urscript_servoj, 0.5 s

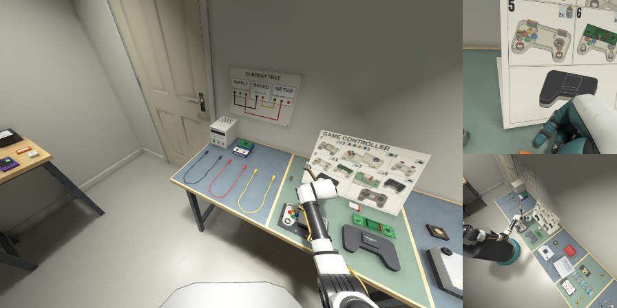R joints 17 17 81 -8 -60 73, 564 -404 38, 37 20 -91, 47 -88 -1, 18, tips 15 22 124, 15 67 126, 6 43 74, -10 41 66, -21 39 60. Torso joints 380. Base. Camera 86 -5 691, 76 -1 -66, -1 -100 0
servoj([0.3034, 0.2886, 1.4085, -0.1321, -1.0531, 1.2699])
rq_move(208)
set_thumb([0.015, 0.022, 0.124])
set_index([0.015, 0.067, 0.126])
set_middle([0.006, 0.043, 0.074])
set_ring([-0.010, 0.041, 0.066])
set_little([-0.021, 0.039, 0.060])
set_torso([0.380])
set_base([0.000, 0.000, 0.0000])

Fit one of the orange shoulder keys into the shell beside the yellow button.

servoj([0.3014, 0.2869, 1.4042, -0.1398, -1.0458, 1.2751])
rq_move(231)
set_thumb([0.016, 0.030, 0.123])
set_index([0.016, 0.059, 0.124])
set_middle([0.006, 0.043, 0.073])
